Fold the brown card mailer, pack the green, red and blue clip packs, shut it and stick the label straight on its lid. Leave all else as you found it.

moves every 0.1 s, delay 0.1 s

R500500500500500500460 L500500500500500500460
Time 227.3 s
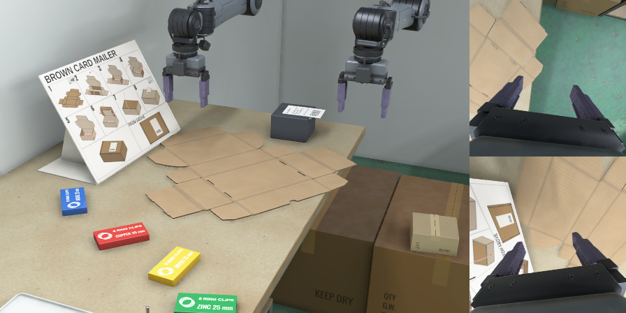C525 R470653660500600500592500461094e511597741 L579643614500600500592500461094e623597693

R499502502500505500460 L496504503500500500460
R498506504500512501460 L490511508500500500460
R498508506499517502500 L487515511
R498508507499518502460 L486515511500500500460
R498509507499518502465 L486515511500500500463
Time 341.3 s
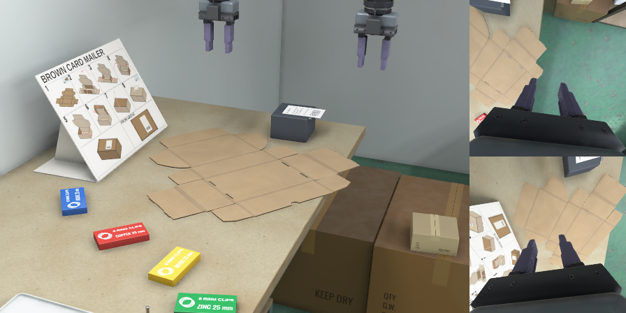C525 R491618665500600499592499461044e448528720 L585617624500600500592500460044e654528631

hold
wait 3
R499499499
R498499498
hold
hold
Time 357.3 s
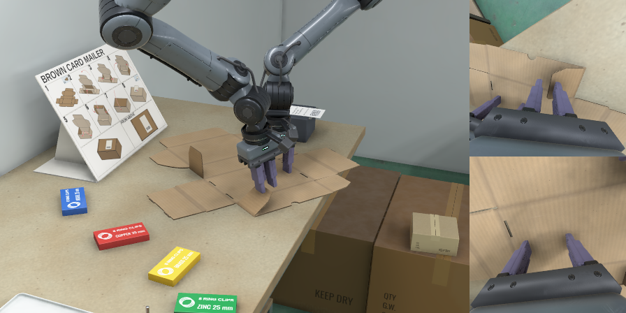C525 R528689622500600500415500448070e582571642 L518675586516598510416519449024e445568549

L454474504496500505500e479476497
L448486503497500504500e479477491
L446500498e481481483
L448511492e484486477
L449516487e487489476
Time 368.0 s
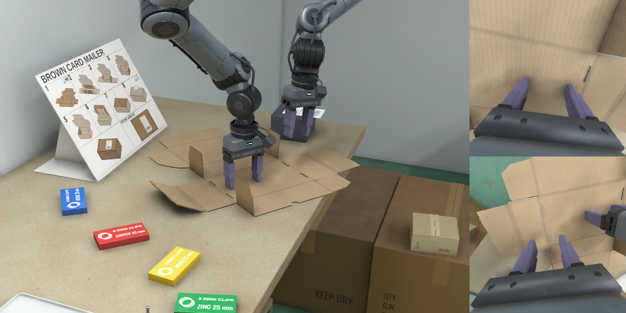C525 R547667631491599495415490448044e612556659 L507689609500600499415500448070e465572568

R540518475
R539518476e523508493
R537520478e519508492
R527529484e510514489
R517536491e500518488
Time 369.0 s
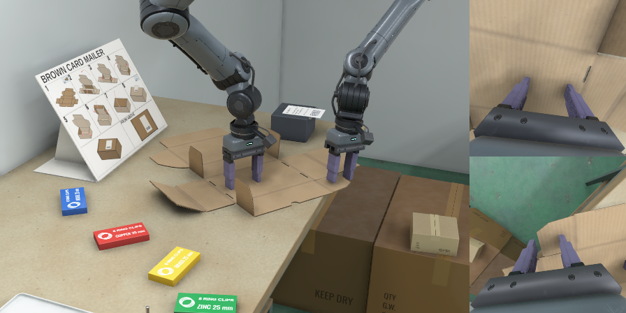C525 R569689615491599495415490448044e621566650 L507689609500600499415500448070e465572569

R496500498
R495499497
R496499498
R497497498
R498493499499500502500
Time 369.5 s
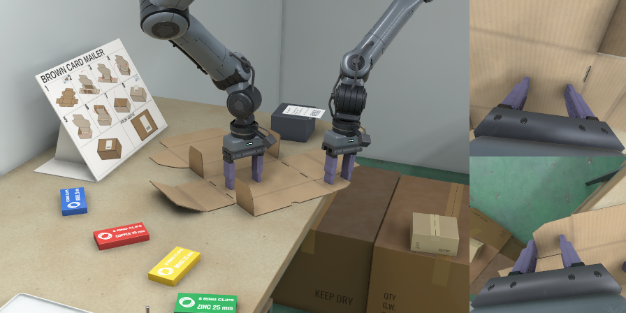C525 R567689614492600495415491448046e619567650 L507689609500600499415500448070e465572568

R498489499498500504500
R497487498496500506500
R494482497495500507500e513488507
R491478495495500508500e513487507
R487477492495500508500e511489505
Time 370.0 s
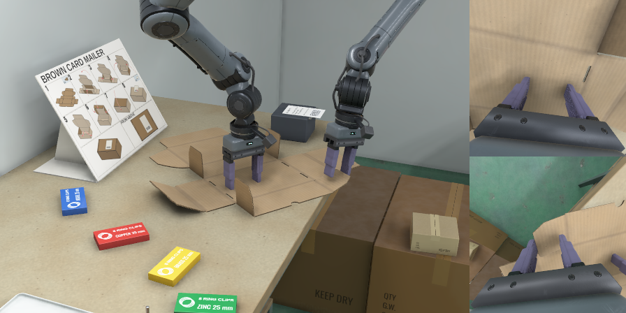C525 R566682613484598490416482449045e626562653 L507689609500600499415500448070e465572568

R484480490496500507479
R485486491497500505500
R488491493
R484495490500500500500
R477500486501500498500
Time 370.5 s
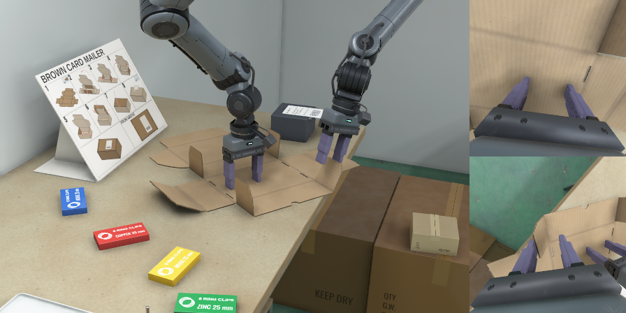C525 R559674609476596485418472450045e627560654 L507689609500600499414500448070e465572568

R473506484502500496500e464516494
R474512484503500496500e461517490
R477521486501500499500e468519486
R482526489e478518485
R490522494e487514488
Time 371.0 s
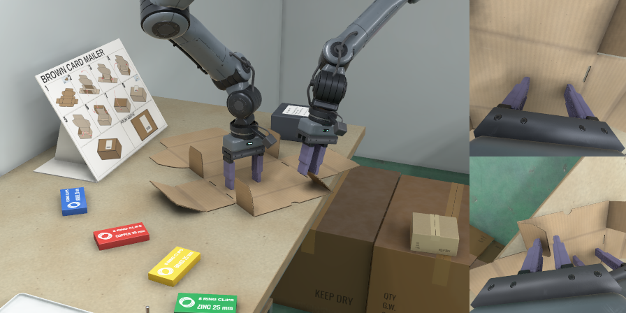C525 R545679601480597488417477449024e610569649 L507689609500600499414500448070e465572569

R496515498500500501500e493508492
R500508501
R502499502
R505480505502500497500
R508459511504500494520e503482517
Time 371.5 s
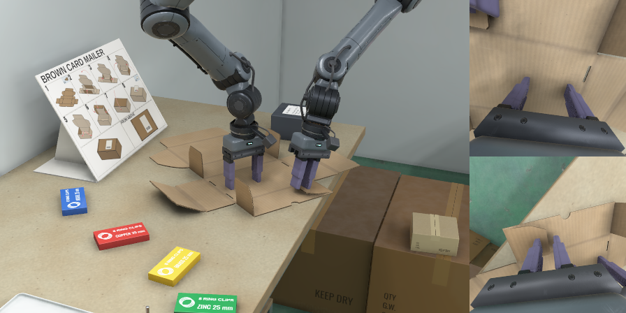C525 R542685599480597488417477450024e607572647 L507689609500600500414500448070e465572569

R510454524504500494500e504475521
R510462532503500495500e506475519
R508479523502500496500
R504493509
hold
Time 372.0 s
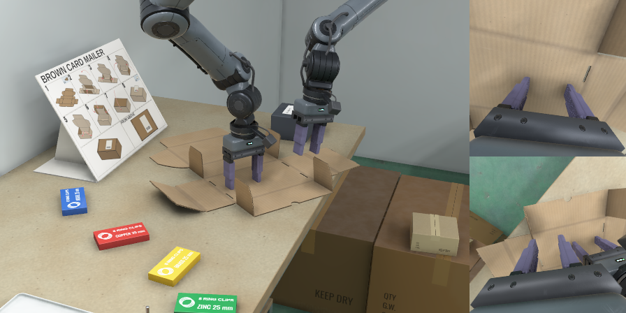C525 R546667609488599493415486449044e609562654 L507689609500600500415500448070e465572568

hold
hold
hold
hold
hold
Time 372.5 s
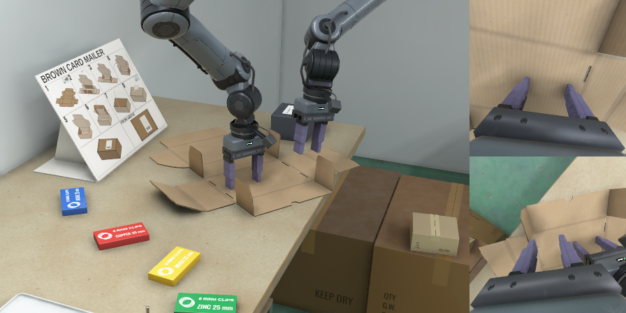C525 R546667609489599493415487449044e609562655 L507689609500600500415500448070e465572569

R502500501
hold
R502500502
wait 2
R508496522501500499500
R516493544502500498500
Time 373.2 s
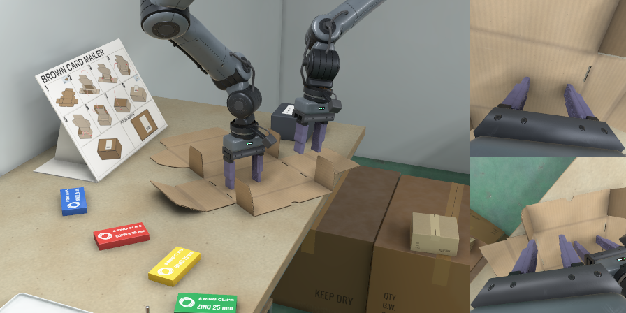C525 R548666613489599494415487448044e611561656 L507689609500600500415500448070e466572569

R525500551501500498500
R529511546e526486506
R532517543501500499500e524489503
R532518543e523492501
R533519541e521494499
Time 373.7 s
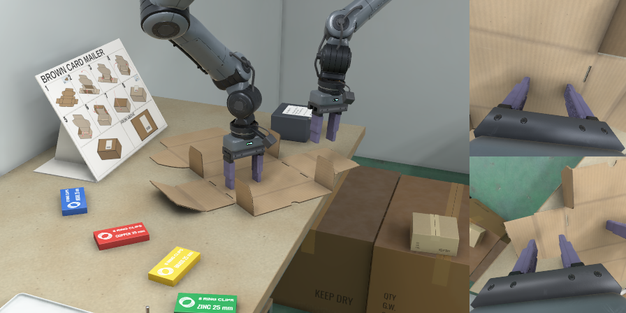C525 R564672638492600495415490448044e625553658 L507689609500600500415500448070e465572569

R531520540e515497498
R524530531e503508495
R515538520e492517493
R507529509
R503514503
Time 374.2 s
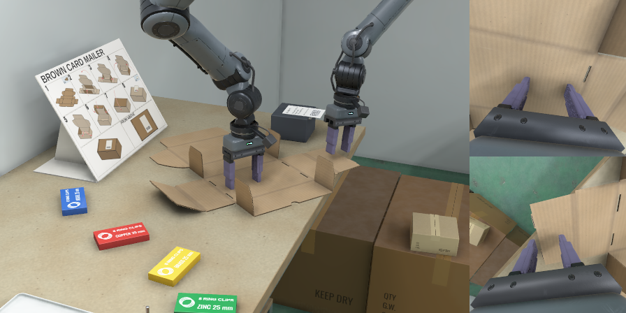C525 R574686651492599495415490448044e627556656 L507689609500600500415500448070e465572569

R501506501
R499503500
R498502499
R496502498
R493501496
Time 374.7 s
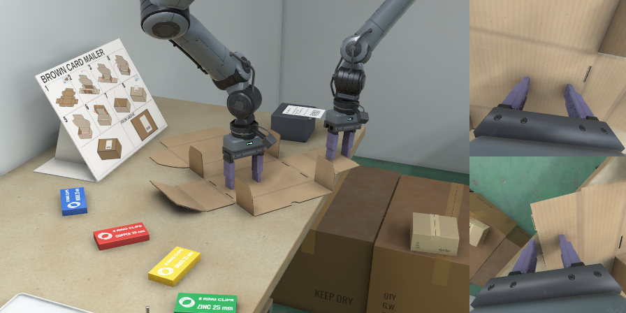C525 R574689652492600495415491448045e625559655 L507689609500600500415500448070e465572569

R492501495
R496498497
R500495500499500502500
R500489500496500506500
R498484499494500509500
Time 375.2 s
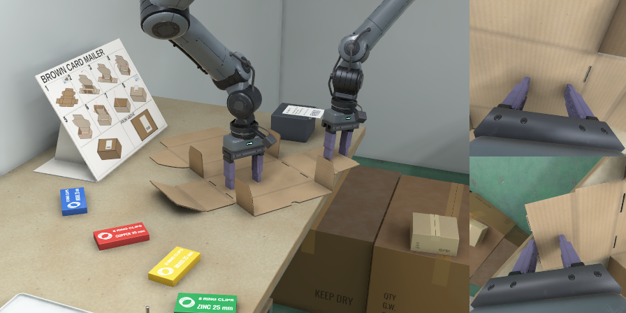C525 R572687651488599493415487449045e627558655 L507689609500600500415500448070e465572569

R495479497494500510500
R491476494493500511500
R486479491494500509500
R482484488497500505500e501494503
R479489487500500500500
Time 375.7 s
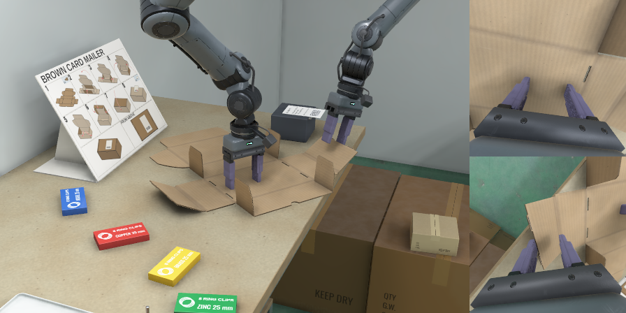C525 R569676648474595485418470451045e635552656 L507689609500600500415500448070e465572568

R480493488503500495500
R481495488505500492500
R483497488506500490500
R487499491506500490500
R491500494505500492500
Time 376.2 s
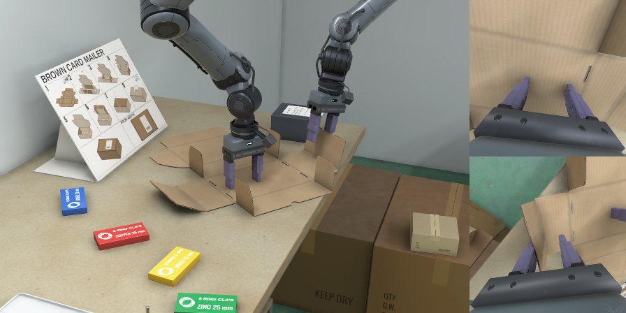C525 R558673642486599492415484449045e625554658 L507689609500600500414500448070e465572569

R496500497503500495500
R499500499
hold
hold
R496501497501500498500
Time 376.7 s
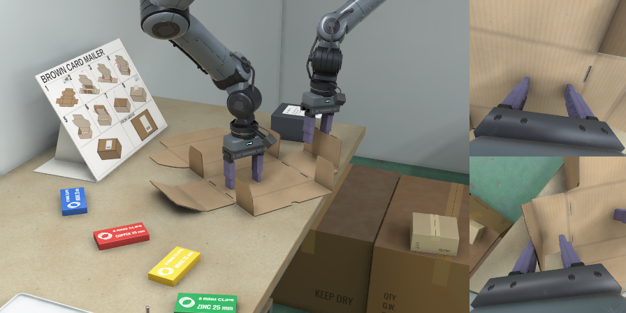C525 R556673641493600495415491449045e618555658 L507689609500600500414500448070e465572569

R490501493502500497500e481503499
R485503491
R485505491
R486508491499500502500
R487511491497500505500
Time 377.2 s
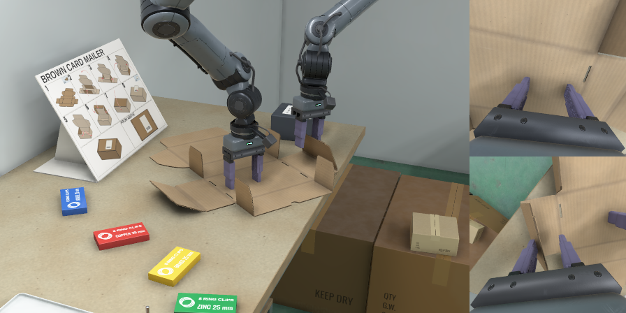C525 R550674637495600497415494448045e610558657 L507689609500600500414500448070e465572569

R490513493496500507500
R492514495496500507500
R495514497496500507500
R497513498496500506500
R500509500497500504500
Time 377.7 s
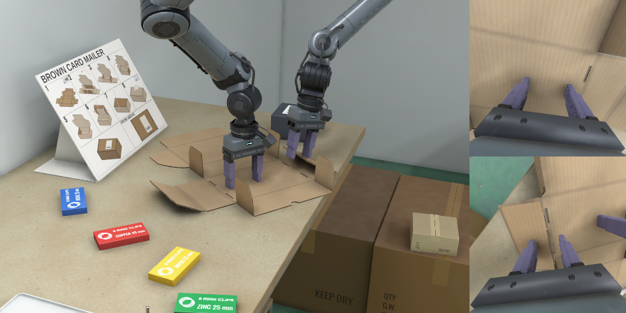C525 R544682634482598489416479449044e611563654 L507689609500600500414500448070e465572569

R499503500
R492487495503500497500e488495504 L501505502
R483474489506500492526e473492505 L499499500501500500474
R479481487505500491500e466498499 L488484494502500498500
R480495485504500493500e465504492 L475469485503500495500
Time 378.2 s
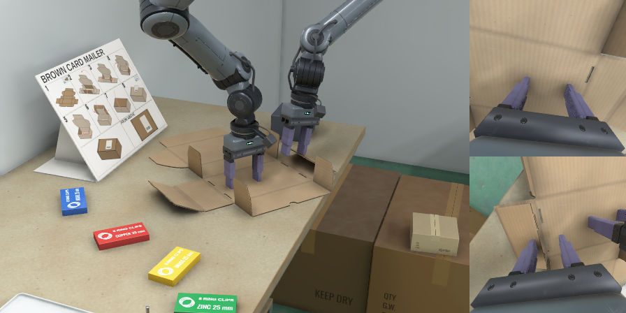C525 R539676630489599494415488449044e603562655 L506686609501600501415502448064e461571567

R480502484504500494500 L466466479504500494500
R482505485504500494500 L465470477504500494500
R486511488503500495500 L463480476503500494500e460477461
R489516490502500496500 L459490474503500495500e467479460
R494520495 L457494473503500495500e472481458
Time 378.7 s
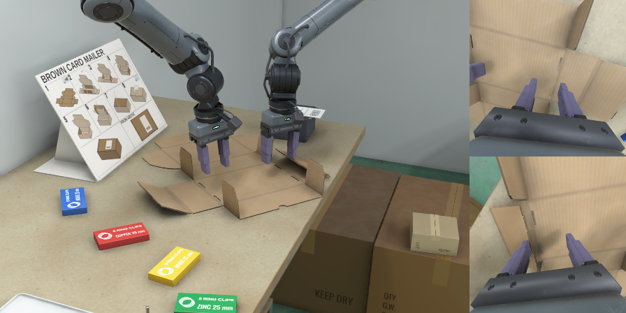C525 R530680624499600499414499448071e589566649 L487673598511599507415513449044e440560551

R497522498 L457496471503500495500e477481458
R501519500 L458498473503500495500
R501513500 L460502475503500494500
R501511500 L470519482505500492500
R501511500 L483534489506500492500
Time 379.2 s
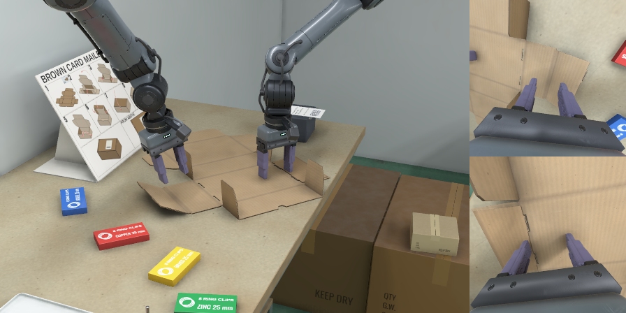C525 R529688623500600500414500448071e583571643 L464673584521597513417525450044e428551529

L494526494504501495500
L498508498501500498500
R501510500499500502500 L499500500
hold
hold
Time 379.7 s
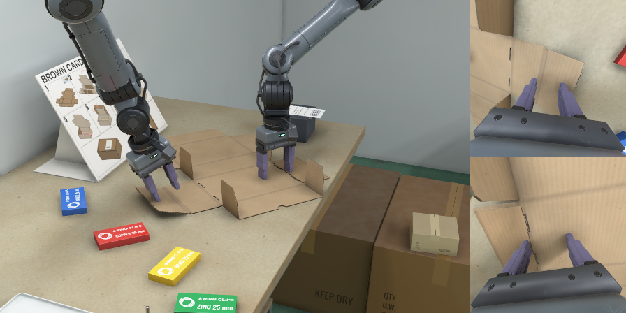C525 R529688623503600501414503448071e582571641 L461681582528594517419533451044e430555526

hold
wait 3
L495487501500502500500
L489477502500504500500e491482498
L481482498500503500500
L479495491500502500500
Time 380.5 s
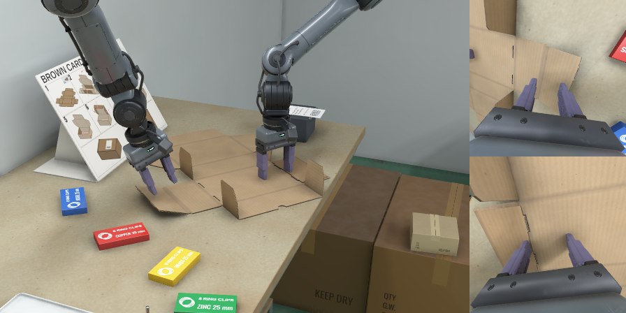C525 R529688623503600501414503448071e581571641 L459676583528595516418533453044e428551526

L486511492
L496522497
L509517504
L517503509
L518490511
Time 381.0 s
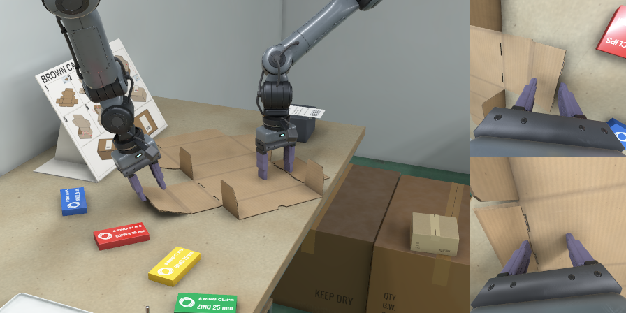C525 R529688623503600501414503448071e581571641 L455681581528595516417532455045e429553527

L524483513
L528486516499501501500e498496511
L531492517497501504500e502501520
L533497518496500507500e506506525
L534502519496501508500
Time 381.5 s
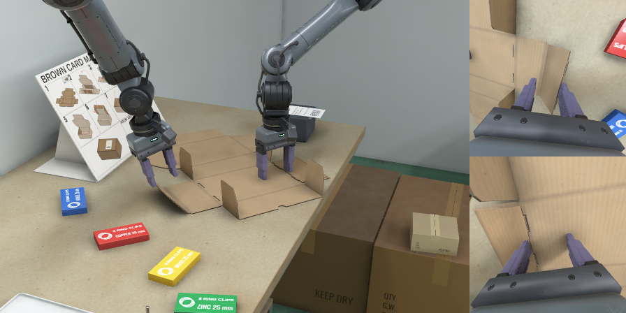C525 R529688623503600502414504448071e582571641 L462672585518598509414520452046e428550533

L533507518496501507500
L529511516497501506500
L524514513499501503500
L519516510
L513517507502500496500
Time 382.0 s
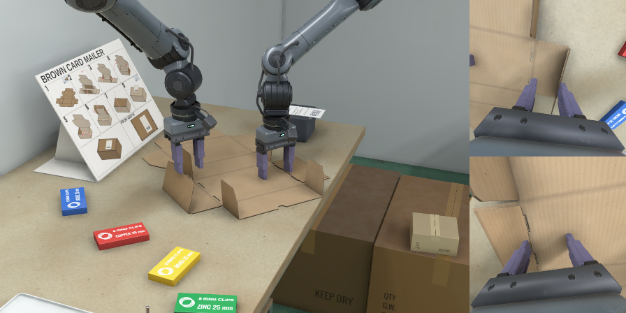C525 R529688623503600501414503448070e582571641 L477672593504600502412504452043e436557548

L510518505503500494500
L508518503504500493500
L510515505505501492500e502505495
L507514503505500492500e502505495
L504513502504500493500
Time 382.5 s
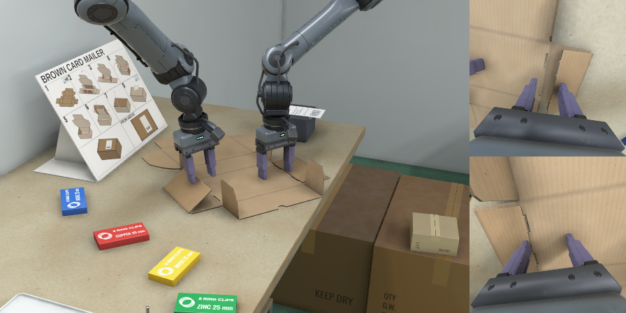C525 R529688623503600501414503448071e582571641 L483680597515599508413517453044e438561546

L502510500503500496500
L502503501
L510487505498500504500
L520475510494500509500
L526484515493500511500
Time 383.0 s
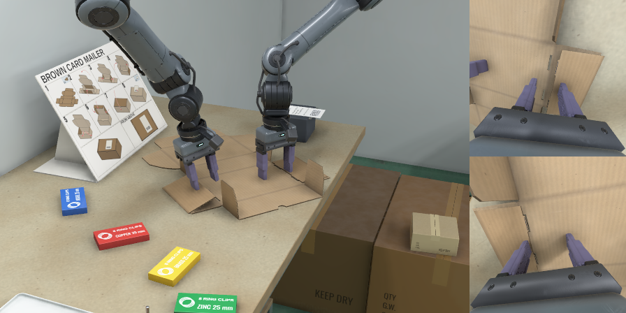C525 R529688623503600501414503448071e582571641 L485681598518598510414520453044e439562547

L527502515493500512500e531510542
L520520511495500509500e535515534
L511531507497500505500e531517519
L503526500e520514508
L502515500
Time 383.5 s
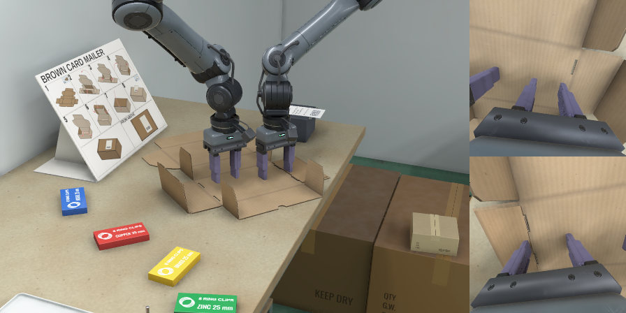C525 R529688623503600501414503448070e581571641 L496686604500600500412500452044e456569563

L500510500
L500509499
R501510500 L500508499
hold
hold
R502488500e511492513
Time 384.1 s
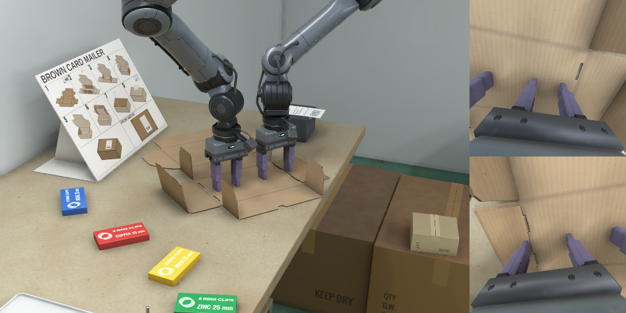C525 R529688623503600501414503448071e581571641 L497689604500600500412500452044e457570563

R505467500498500504460e518483524
R512455497498501504460e527480528
R520456491498502504460e533482525
R528461486497502503460
R532468482497502503460 L500507499500500500526
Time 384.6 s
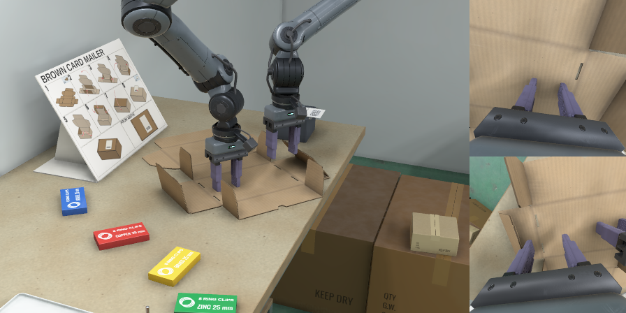C525 R535670620497600499413497450042e596562653 L497689604500600500412500452044e457570564

R533481472496502500465 L502501500
R532494461496501497500e512506498 L506495503
R528501456496500496500e501511492 L516493509
R526505455496500495500e502519485 L524495515
R527507456496500494500e505525480 L527499515
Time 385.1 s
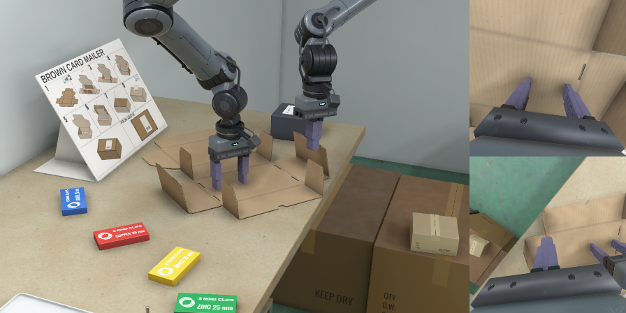C525 R552663601500600492412496452000e604567651 L501687607500600500412500452070e461571567

R524507458496500494500e503523480 L522503511
R514504474e500513488 L511507506
L503509503
L500509501
L500510500
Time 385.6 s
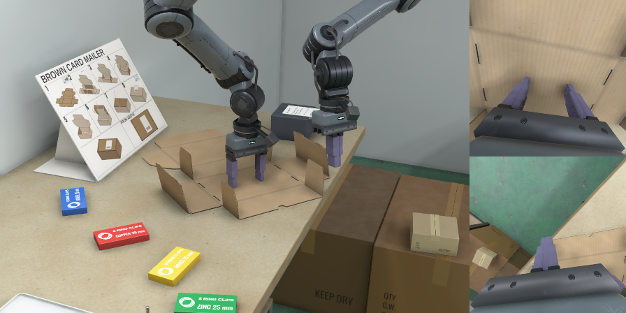C525 R560666586506599488412500452000e605573646 L509689611500600499412500452070e467573570

R501501500 L500510500
hold
hold
hold
R501512504e508508493 L501510500
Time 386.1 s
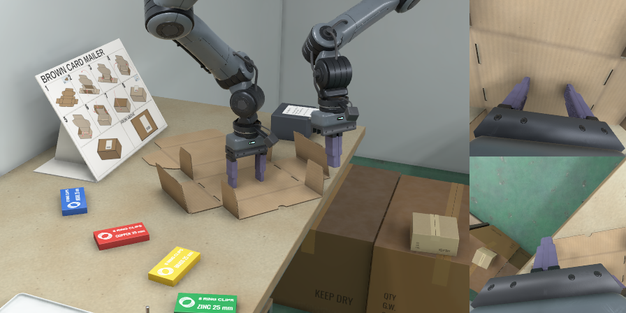C525 R559666586506599488412500452000e605573646 L509689611500600500412500452069e467573570

R501524507500499500500e512512489 L502510501501499500500
R501528507
R498525507
R497516509 L502510501500499500500
R495505510
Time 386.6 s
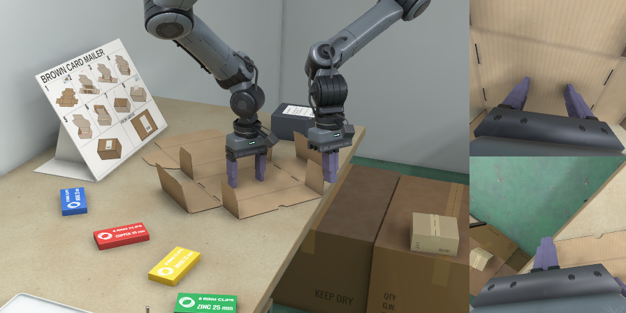C525 R558678590507599488413500451000e607577642 L509689611500600500412500452069e467573570

R495496511
R502500501500500500500 L502500501500500500500
L501500500
hold
hold
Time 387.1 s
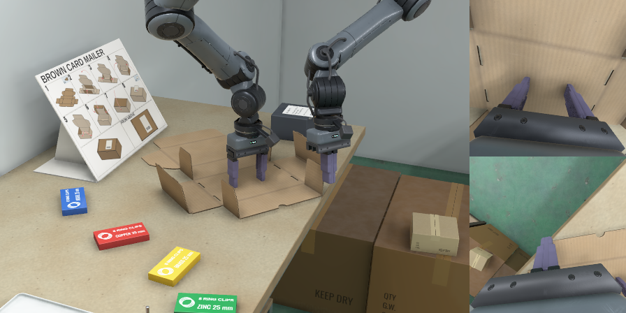C525 R558678591507599487413500451000e607577642 L510689611500600500412500452070e467573570

R499500500
hold
L500502500
L500504500
L500506500
L500508500
R500501501 L500509500
R499501503501499499500
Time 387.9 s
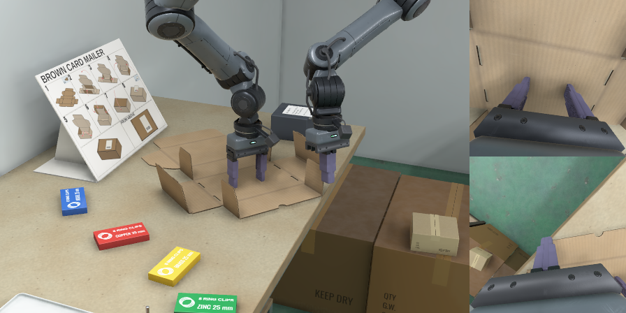C525 R558678591506599487413499451000e607577642 L510689611500600500412500452070e468573570

R497498506
R496492508500500500500
R495488512
R493486515
R501500500500500500500 L501500501
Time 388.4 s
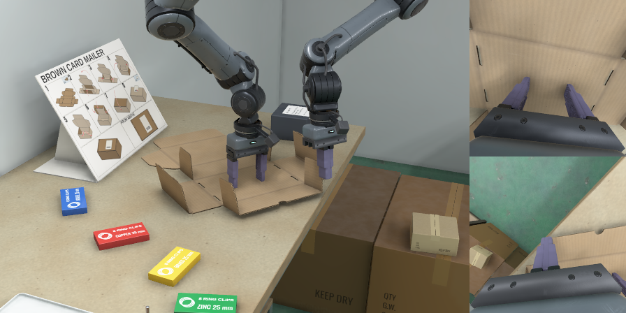C525 R556676593507599487413500451000e606576643 L510689611500600500412500452070e468573570

R504507494
L501500499
hold
hold
R504502499500498500500 L500503500
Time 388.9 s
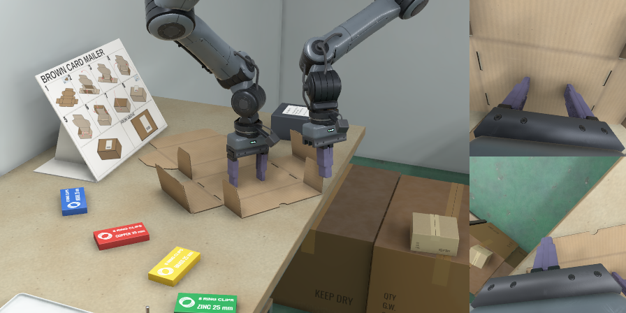C525 R556676594507599487413500451000e606576643 L510689611500600500412500452070e468573570

R507504499500496500500 L500505500
R507506501501497500500 L500507500
R505507503 L500510500
hold
hold
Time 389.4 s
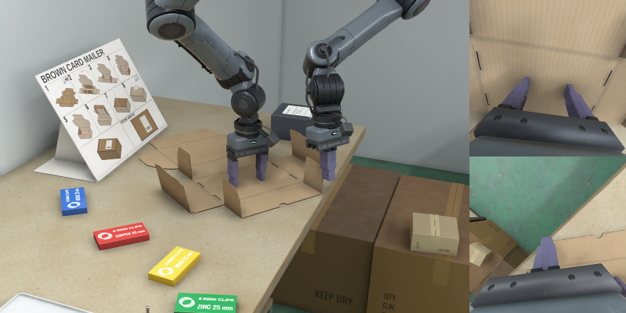C525 R558678594508599489415501447000e608576643 L510689611500600500412500452069e468573570

hold
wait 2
R499500503
R497500506
R495496508
R495490510
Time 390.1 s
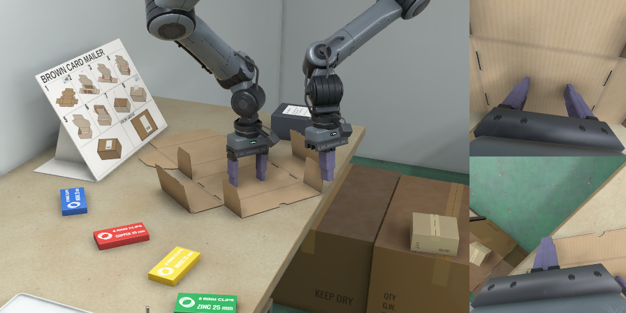C525 R558679595508599488415500447000e607576643 L510689611500600500412500452069e468573570

R493487513
R491486516e496490509
R488486520e494489510
R504504496500500500500e502504496 L501500501
hold
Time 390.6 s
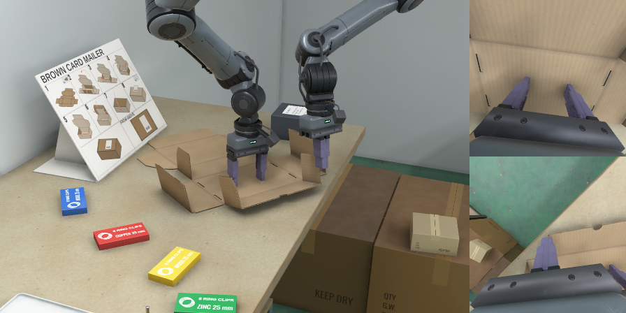C525 R554672601508599488415500447000e606574645 L510689612500600500413500452070e468573570

R505505492
hold
hold
R505502493 L500501500
R509504487 L500502499
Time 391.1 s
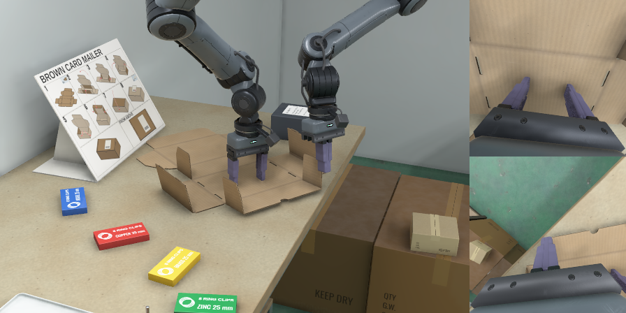C525 R556675598508599488415500447000e607574645 L510689612500600500412500452070e468573570

R511504488500499500500 L503503498500501500500
R509503493501498501500 L507503496500503500500
R506503497 L510503494500504500500
R504503499 L510503494500503500500
L505505496
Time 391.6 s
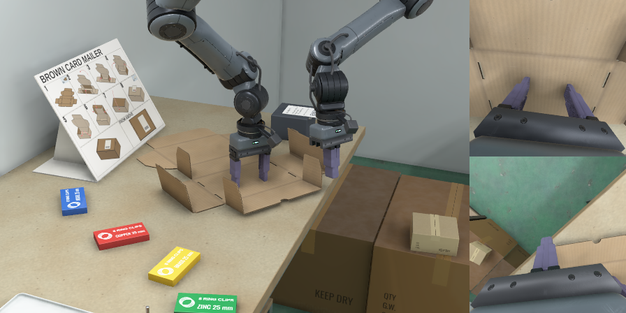C525 R561676593508599489416500445000e610576643 L512689611500600500411500455070e469574570

L502506499
hold
L502506499500501500500
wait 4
R501500499
hold
